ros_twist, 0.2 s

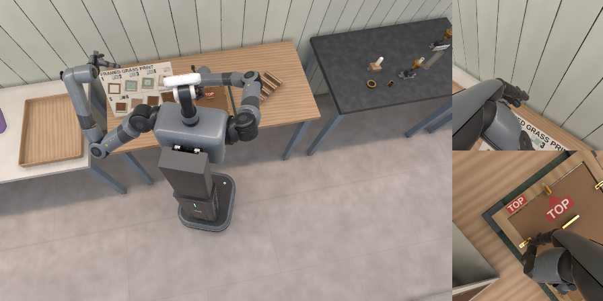R 466 157 83, -46 68 -58, 32 -48 -82, 0, tips 35 77 94, 29 110 121, 6 41 65, -13 37 59. L 352 488 470, 63 -40 -66, -41 -90 14, 96, tips 17 13 122, 29 -106 123, 6 -107 125, -18 -107 121. Base. Camera -449 -226 1529, 38 6 -92, 17 -99 0

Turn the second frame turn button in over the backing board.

right_twist: {linear: {x: 0.017, y: -0.007, z: 0.016}, angular: {x: 0.00, y: 0.00, z: 0.00}}
right_gripper: {position: 0.000}
right_thumb: {thumb_x: 0.000, thumb_y: 0.000, thumb_z: 0.000}
right_index: {index_x: 0.000, index_y: 0.005, index_z: 0.000}
right_middle: {middle_x: 0.000, middle_y: 0.000, middle_z: 0.000}
right_ring: {ring_x: 0.000, ring_y: 0.000, ring_z: 0.000}
left_twist: {linear: {x: 0.000, y: 0.000, z: 0.000}, angular: {x: 0.00, y: 0.00, z: 0.00}}
left_gripper: {position: 0.096}
left_thumb: {thumb_x: 0.000, thumb_y: 0.000, thumb_z: 0.000}
left_index: {index_x: 0.000, index_y: 0.000, index_z: 0.000}
left_middle: {middle_x: 0.000, middle_y: 0.000, middle_z: 0.000}
left_ring: {ring_x: 0.000, ring_y: 0.000, ring_z: 0.000}
cmd_vel: {linear: {x: 0.000, y: 0.000}, angular: {z: 0.00}}
